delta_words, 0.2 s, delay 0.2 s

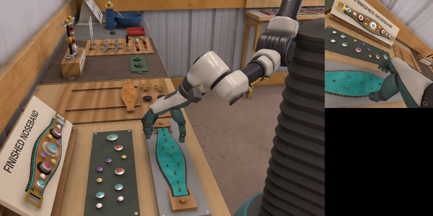R 5 446 702, -1 100 0, -97 -1 24, 77, tips 15 1 124, 21 93 126, 4 93 125, -12 93 122, -27 93 108. Base. Camera 498, 0 46 89, 100 0 0

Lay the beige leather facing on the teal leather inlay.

R near 2 close 1t500500500i500501500m500500500r500500500l500501500 B535566423
